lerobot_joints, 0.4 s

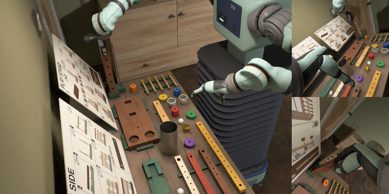R joints 108 21 -114 46 142 -120 169, 599 -154 268, 0 0 -100, 0 -100 0, 25, tips 13 20 104, 18 58 105, 4 58 105. L joints -20 71 28 134 113 -67 21, 327 314 261, 2 -31 -95, -88 45 -16, 81, tips 13 10 103, 18 -89 104, 3 -90 105. Torso joints 307. Base. Camera 691 941 882, -18 -75 -64, -95 30 -9
{"right_j1.pos": 107.9, "right_j2.pos": 21.2, "right_j3.pos": -114.1, "right_j4.pos": 45.7, "right_j5.pos": 141.7, "right_j6.pos": -119.7, "right_j7.pos": 168.9, "right_grip.pos": 31, "right_thumb_x.pos": 13.0, "right_thumb_y.pos": 20.2, "right_thumb_z.pos": 104.5, "right_index_x.pos": 17.6, "right_index_y.pos": 58.0, "right_index_z.pos": 105.3, "right_middle_x.pos": 3.5, "right_middle_y.pos": 58.2, "right_middle_z.pos": 105.2, "left_j1.pos": -19.8, "left_j2.pos": 71.0, "left_j3.pos": 28.0, "left_j4.pos": 133.6, "left_j5.pos": 112.7, "left_j6.pos": -67.3, "left_j7.pos": 21.4, "left_grip.pos": 100, "left_thumb_x.pos": 12.7, "left_thumb_y.pos": 10.3, "left_thumb_z.pos": 103.3, "left_index_x.pos": 17.8, "left_index_y.pos": -89.1, "left_index_z.pos": 104.2, "left_middle_x.pos": 3.4, "left_middle_y.pos": -89.6, "left_middle_z.pos": 105.2, "t1.pos": 307.1, "forward.pos": 0.0, "left.pos": 0.0, "turn_left.pos": 0.0}

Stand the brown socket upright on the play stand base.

{"right_j1.pos": 105.7, "right_j2.pos": 20.2, "right_j3.pos": -114.1, "right_j4.pos": 45.0, "right_j5.pos": 139.5, "right_j6.pos": -117.5, "right_j7.pos": 168.6, "right_grip.pos": 1, "right_thumb_x.pos": 13.0, "right_thumb_y.pos": 26.5, "right_thumb_z.pos": 104.5, "right_index_x.pos": 17.6, "right_index_y.pos": 49.8, "right_index_z.pos": 105.3, "right_middle_x.pos": 3.6, "right_middle_y.pos": 49.9, "right_middle_z.pos": 105.3, "left_j1.pos": -19.8, "left_j2.pos": 71.0, "left_j3.pos": 28.1, "left_j4.pos": 133.6, "left_j5.pos": 112.7, "left_j6.pos": -67.3, "left_j7.pos": 21.4, "left_grip.pos": 100, "left_thumb_x.pos": 12.7, "left_thumb_y.pos": 10.3, "left_thumb_z.pos": 103.3, "left_index_x.pos": 17.8, "left_index_y.pos": -89.1, "left_index_z.pos": 104.2, "left_middle_x.pos": 3.4, "left_middle_y.pos": -89.6, "left_middle_z.pos": 105.2, "t1.pos": 307.2, "forward.pos": 0.1, "left.pos": -0.1, "turn_left.pos": 0.0}
